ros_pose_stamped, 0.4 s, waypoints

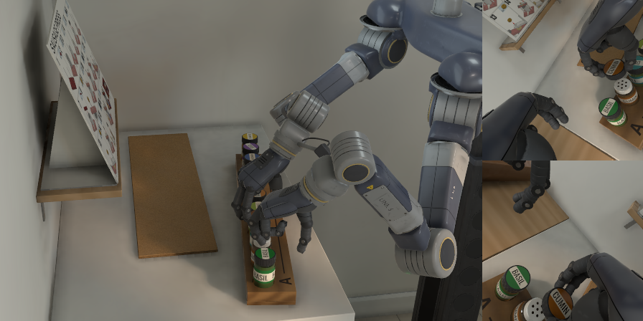R 484 205 1015, 0 0 -100, 95 31 0, 34, tips 15 22 124, 24 71 125, 5 71 125, -10 43 56, -22 42 51. L 476 368 1061, 0 0 -100, -83 55 0, 57, tips 15 -11 125, 24 -82 126, 6 -83 125, -10 -40 64, -21 -39 59. Base. Camera 759 1364 1772, -17 -87 -47, -98 18 3
right_pose: {position: {x: 0.4836, y: 0.2052, z: 1.0146}, orientation: {x: 0.589, y: 0.808, z: 0.000, w: 0.001}}
right_gripper: {position: 0.0342}
right_thumb: {thumb_x: 0.0147, thumb_y: 0.0217, thumb_z: 0.1240}
right_index: {index_x: 0.0239, index_y: 0.0707, index_z: 0.1253}
right_middle: {middle_x: 0.0050, middle_y: 0.0711, middle_z: 0.1249}
right_ring: {ring_x: -0.0100, ring_y: 0.0429, ring_z: 0.0559}
right_little: {little_x: -0.0219, little_y: 0.0417, little_z: 0.0508}
left_pose: {position: {x: 0.4764, y: 0.3680, z: 1.0606}, orientation: {x: 0.473, y: -0.881, z: 0.002, w: 0.001}}
left_gripper: {position: 0.0568}
left_thumb: {thumb_x: 0.0149, thumb_y: -0.0106, thumb_z: 0.1245}
left_index: {index_x: 0.0240, index_y: -0.0823, index_z: 0.1255}
left_middle: {middle_x: 0.0057, middle_y: -0.0826, middle_z: 0.1250}
left_ring: {ring_x: -0.0099, ring_y: -0.0403, ring_z: 0.0642}
left_little: {little_x: -0.0214, little_y: -0.0391, little_z: 0.0594}
base: {forward: 0.0000, left: 0.0000, turn_left: 0.000}

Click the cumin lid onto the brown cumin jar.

right_pose: {position: {x: 0.4843, y: 0.2067, z: 1.0149}, orientation: {x: 0.589, y: 0.808, z: 0.001, w: 0.001}}
right_gripper: {position: 0.0195}
right_thumb: {thumb_x: 0.0195, thumb_y: 0.0614, thumb_z: 0.1081}
right_index: {index_x: 0.0208, index_y: 0.0486, index_z: 0.1182}
right_middle: {middle_x: 0.0057, middle_y: 0.0512, middle_z: 0.1172}
right_ring: {ring_x: -0.0101, ring_y: 0.0432, ring_z: 0.0558}
right_little: {little_x: -0.0212, little_y: 0.0409, little_z: 0.0515}
left_pose: {position: {x: 0.4760, y: 0.3698, z: 1.0627}, orientation: {x: 0.473, y: -0.881, z: 0.001, w: 0.000}}
left_gripper: {position: 0.0567}
left_thumb: {thumb_x: 0.0149, thumb_y: -0.0108, thumb_z: 0.1245}
left_index: {index_x: 0.0239, index_y: -0.0830, index_z: 0.1255}
left_middle: {middle_x: 0.0057, middle_y: -0.0833, middle_z: 0.1253}
left_ring: {ring_x: -0.0099, ring_y: -0.0404, ring_z: 0.0656}
left_little: {little_x: -0.0209, little_y: -0.0391, little_z: 0.0591}
